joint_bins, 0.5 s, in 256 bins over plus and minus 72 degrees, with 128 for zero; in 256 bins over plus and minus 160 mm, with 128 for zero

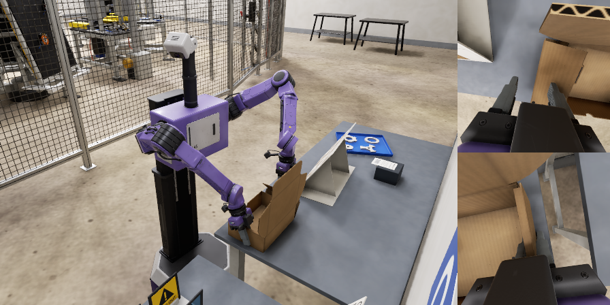R joints 120 21 31 111 -99 -38 101, 519 -140 802, 39 4 -92, 9 -100 0, 13. L joints 131 30 39 109 -45 -66 79, 477 159 903, 3 1 -100, 10 -99 0, 58. Torso joints 715. Base. Camera 1141 -919 1733, -60 64 -47, 73 68 0

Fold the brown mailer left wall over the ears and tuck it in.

128 128 128 128 128 128 128 0 125 113 127 129 110 146 143 255 128 128 128 128
